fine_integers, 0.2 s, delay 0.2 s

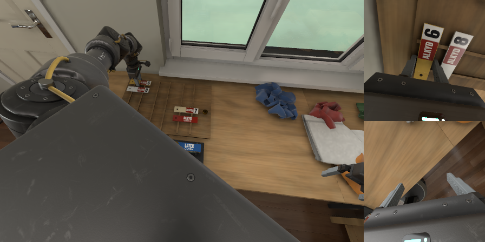R 517 -357 895, 0 0 -100, 0 -100 0, 110. L 459 708 755, 0 0 -100, -84 -55 0, 42. Head 40 60. Camera 102 43 1459, 38 32 -87, 64 -77 0
51707,-35708,89484,31415,-13,-26,11000,45908,70775,75550,27620,-14960,-18,4151,6971,10489

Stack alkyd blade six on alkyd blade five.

51694,-35722,89487,31419,-21,-22,11000,45899,70778,75950,27620,-14959,-14,2779,6946,10480
